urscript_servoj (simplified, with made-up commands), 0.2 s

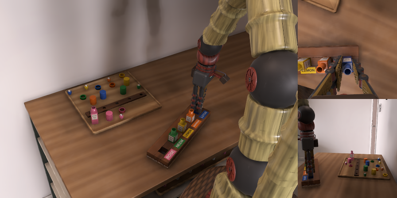R joints 46 12 29 105 0 34 -51, 372 -356 75, 0 0 -100, 9 -100 0, 25. Torso joints 182. Base. Camera -36 504 878, 47 -61 -65, -77 -63 4
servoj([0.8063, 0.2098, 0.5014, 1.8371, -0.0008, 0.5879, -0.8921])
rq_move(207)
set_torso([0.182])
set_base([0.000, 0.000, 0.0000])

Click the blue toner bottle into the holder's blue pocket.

servoj([0.8054, 0.2152, 0.5064, 1.8365, -0.0017, 0.5767, -0.8904])
rq_move(221)
set_base([0.000, 0.000, 0.0001])
